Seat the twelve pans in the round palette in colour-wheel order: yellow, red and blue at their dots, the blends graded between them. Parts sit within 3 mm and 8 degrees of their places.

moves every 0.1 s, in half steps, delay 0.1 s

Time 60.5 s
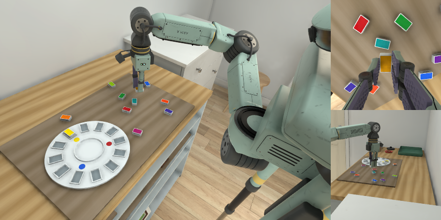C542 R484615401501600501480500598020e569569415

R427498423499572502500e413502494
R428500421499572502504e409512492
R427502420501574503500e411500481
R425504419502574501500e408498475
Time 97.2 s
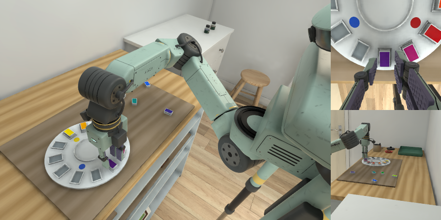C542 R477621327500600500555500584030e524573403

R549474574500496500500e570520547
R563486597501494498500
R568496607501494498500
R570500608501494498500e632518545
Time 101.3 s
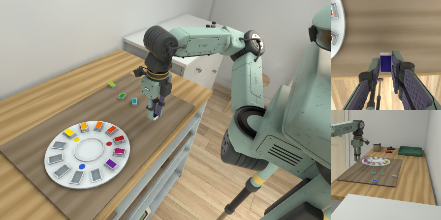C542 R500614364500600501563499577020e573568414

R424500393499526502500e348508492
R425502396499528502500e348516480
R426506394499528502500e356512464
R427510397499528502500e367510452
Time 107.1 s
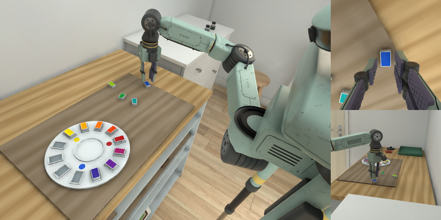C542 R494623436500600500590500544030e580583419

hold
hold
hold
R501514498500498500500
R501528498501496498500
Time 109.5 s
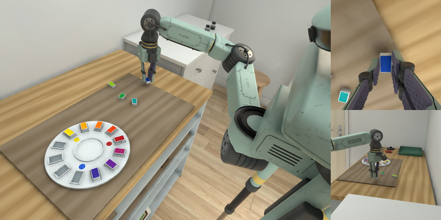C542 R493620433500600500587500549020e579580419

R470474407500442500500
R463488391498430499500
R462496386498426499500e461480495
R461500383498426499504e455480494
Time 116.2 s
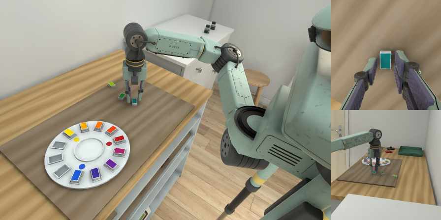C542 R483627402500600500401500488030e570584420

hold
R500504500
R500500500
hold
hold
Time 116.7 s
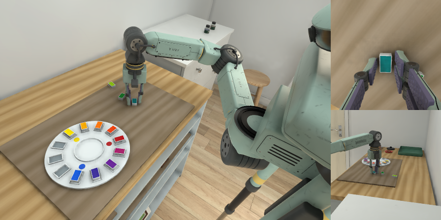C542 R483629402500600500401500488030e570585421

hold
R500500500500502500485
hold
R500500500500500500500
hold
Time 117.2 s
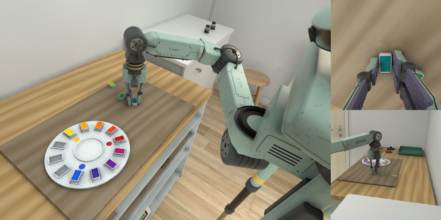C542 R483629402500600500401500488020e570585421

hold
hold
R500484500500500500493
R499454497
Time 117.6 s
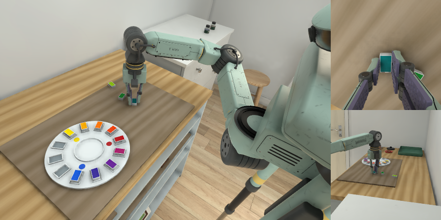C542 R483628402500600500401500488020e570584421

R493438484500504500500
R482440464500508500500
R467456435500516500500
R455474408500522500504
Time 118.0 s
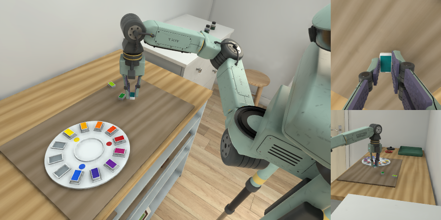C542 R481617397500600500400500492020e567579419

R448488389500526500500
R444496384500528500500
R442498380500530500500
R442500383499528502500e403494467
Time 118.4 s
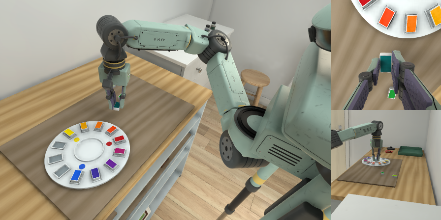C542 R468614371501600501401501515020e547569411

R443502381499528502500e402500461
R443502381497528501500e400504453
R443504381499528502500e399508446
R444508384499528502500e405506440
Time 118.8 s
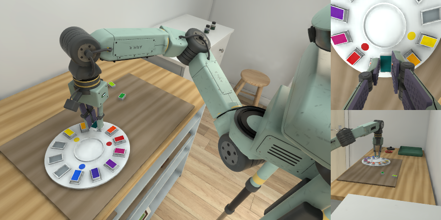C542 R456615347501600500406501534020e525570402

R443516386499528502500e413498431
R445520390499528502500e413518431
R454524406499524502500e424528440
R468528434499516502500e449524457
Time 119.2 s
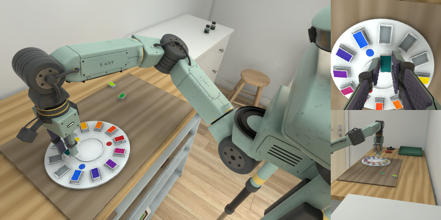C542 R445619324501600500414501551020e507573387

R482522464499508502500
R493512489499504502500
hold
R499500502
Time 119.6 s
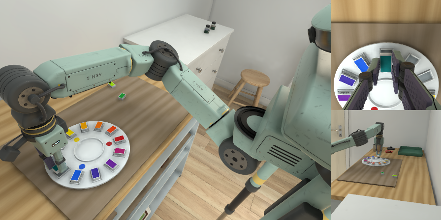C542 R443622319500600500417500555020e504574385

hold
R500506500
R501518503
R499522502
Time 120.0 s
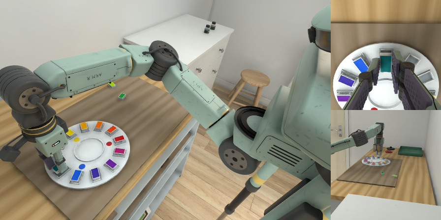C542 R443623319500600500416500555020e504575385

R499518502
R500512500
R500510500
R500508500
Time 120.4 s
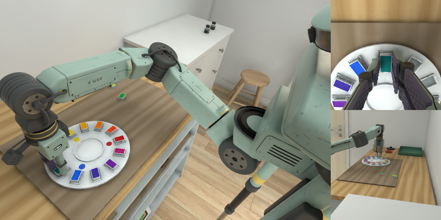C542 R443626320500600500416500555020e504576385

hold
hold
R500500500500500500510
hold
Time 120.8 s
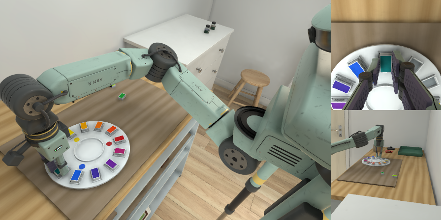C542 R443627320500600500416500555021e504576386

hold
R500500500
R500496500
R500478500
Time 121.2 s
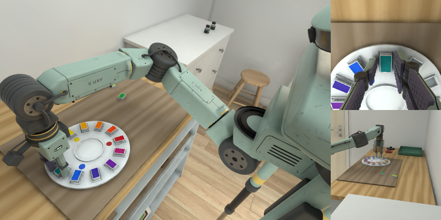C542 R443627320500600500416500555030e504576386

R501458505
R509452527500498500500
R516458554500494500500
R526474588500492500500
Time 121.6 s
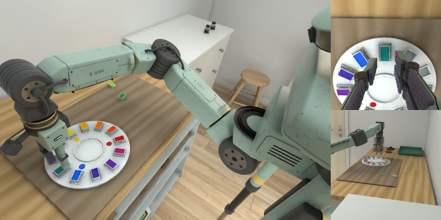C542 R445618325500600500415500553030e508573388

R531486610500490500500
R536496622500488500500
R537500628501488498500
R537500628501488498500
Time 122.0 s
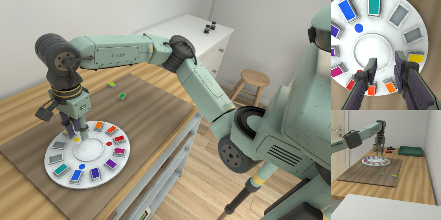C542 R452616350499600500411500547030e523575403

R536500625501488498500
R536502625501488498500
R536502625501488498500
R536506625500488500500e574510533
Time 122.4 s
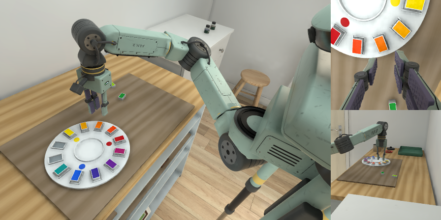C542 R459616373500600500408500539030e535578411

R536512622502488501500e576496525
R535518620503490499500e567500520
R534520614501490498500
R526526588501492498500
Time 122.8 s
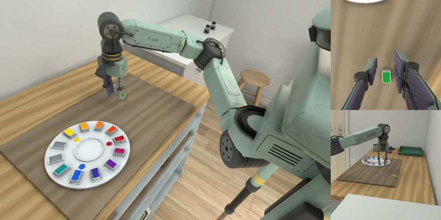C542 R467619401500600500405500531030e553581418

R515526556
R506516525502498501500
hold
hold
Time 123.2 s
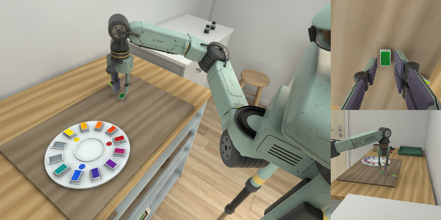C542 R469623409500600500404500529030e556584419

hold
R500516500
R502530501
R502532501
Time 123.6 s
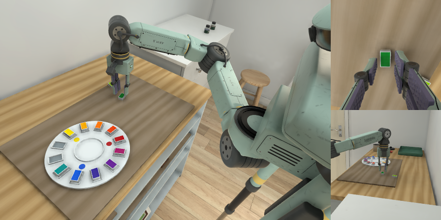C542 R469626409500600500404500529030e557585420

R500520500500502500500
R498510499
R500504500
hold
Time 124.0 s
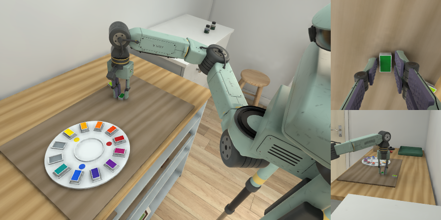C542 R469629409500600500404500529030e557586420

hold
hold
hold
R500500500500500500485
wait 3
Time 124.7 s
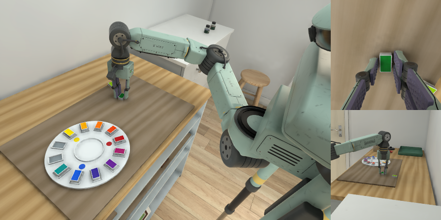C542 R469629409500600500404500529020e557586420

hold
hold
R499484497500500500493
R499454497
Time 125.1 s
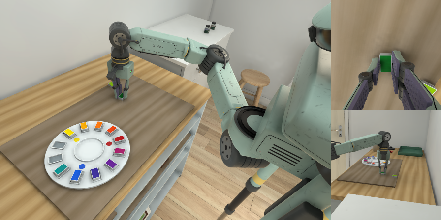C542 R469629409500600500404500529020e557586420

R494436487500504500500
R486438466500510500500
R473458437501518498500
R459474410501526498504
